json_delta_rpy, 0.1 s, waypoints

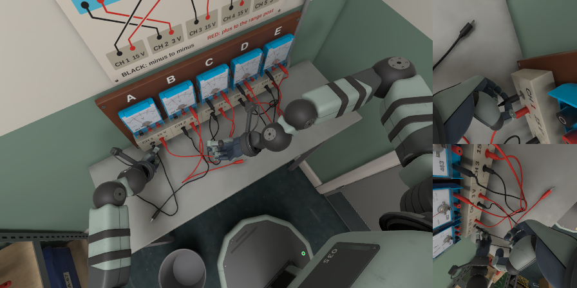R 482 -36 175, 64 77 -4, 1 -7 -100, 11, tips 14 23 91, 14 56 91, 5 36 62, -8 34 55. L 622 66 57, 42 -84 -34, -9 -41 91, 2, tips 14 -27 90, 16 -46 92, 6 -38 53, -8 -36 46. Base. Camera 290 88 762, 29 -24 -93, -66 -75 -1

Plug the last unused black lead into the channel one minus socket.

{"right": {"position": {"x": 0.0, "y": -0.4, "z": -0.5}, "rotation": {"roll": -0.2, "pitch": -0.2, "yaw": -0.3}, "thumb": {"thumb_x": -0.6, "thumb_y": 0.3, "thumb_z": 0.1}, "index": {"index_x": 0.0, "index_y": -0.2, "index_z": -0.1}, "middle": {"middle_x": 0.0, "middle_y": 0.0, "middle_z": 0.1}, "ring": {"ring_x": 0.0, "ring_y": 0.5, "ring_z": 0.6}}, "left": {"position": {"x": 3.0, "y": -0.5, "z": 1.3}, "rotation": {"roll": -0.4, "pitch": -0.1, "yaw": 0.1}, "grip": 0.00, "thumb": {"thumb_x": 4.0, "thumb_y": -17.0, "thumb_z": -9.0}, "index": {"index_x": 4.0, "index_y": 16.0, "index_z": -12.0}, "middle": {"middle_x": 0.0, "middle_y": 0.0, "middle_z": -0.1}, "ring": {"ring_x": 0.0, "ring_y": 0.3, "ring_z": 0.4}}, "base": {"forward": -0.3, "left": 0.2, "turn_left": 0.0}}
